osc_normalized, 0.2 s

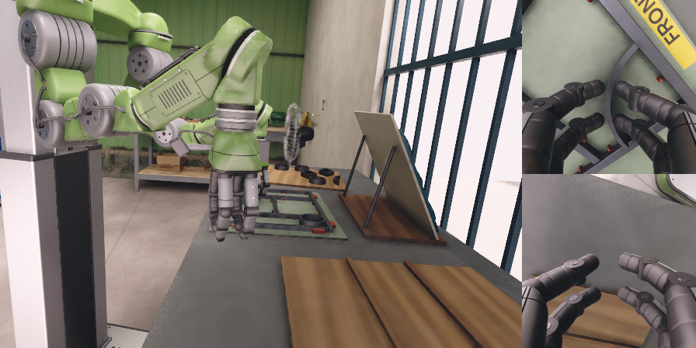R 522 -384 125, 0 0 -100, -47 88 0, 17, tips 18 -16 147, 18 17 147, -18 16 146, -18 -16 146. L 458 125 31, 1 -4 -100, -82 57 -3, 8, tips 18 12 146, 18 -12 146, -18 -12 146, -18 12 146. Base. Camera 639 -847 314, -16 97 -21, 98 17 7

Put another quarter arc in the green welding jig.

[0.000, 0.000, 0.000, 0.000, 0.000, 0.000, 0.73, 0.000, 0.000, 0.000, 0.000, 0.000, 0.000, 0.000, 0.000, 0.000, 0.000, 0.000, 0.000, -0.006, 0.073, 0.121, 0.012, 0.009, 0.027, 0.83, 0.000, 0.000, 0.000, 0.000, 0.000, 0.000, 0.000, -0.009, 0.006, 0.000, 0.000, 0.000, 0.000, 0.000, 0.000]
